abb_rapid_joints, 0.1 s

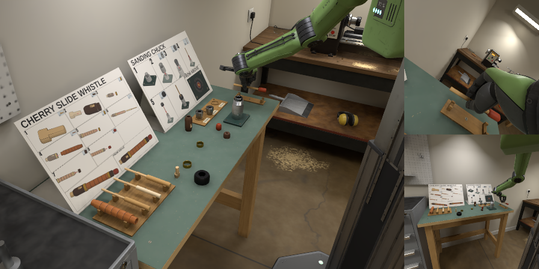R joints -8 44 55 -77 120, 188 -671 63, -15 -22 -96, -56 -78 27, 4, tips 15 37 124, 24 56 126, 6 56 125, -9 40 59. Torso joints 944. Base. Camera 687 692 741, -18 -82 -55, -98 20 2
MoveAbsJ [-7.6,44.4,55.4,-77.4,119.7], vmax, fine, tool0;
g_MoveTo 3.9;
Set_thumb [14.8,37.0,124.2];
Set_index [23.6,55.5,125.9];
Set_middle [5.8,56.3,124.8];
Set_ring [-9.5,40.1,58.6];
Set_torso [944.1];
Set_base [0.0,0.0,0.0];

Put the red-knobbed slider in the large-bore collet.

MoveAbsJ [-17.2,50.4,64.1,-67.1,116.9], vmax, fine, tool0;
g_MoveTo 0.0;
Set_thumb [17.2,57.5,116.3];
Set_index [21.0,43.0,121.1];
Set_middle [5.3,46.6,120.0];
Set_ring [-9.5,41.0,56.9];
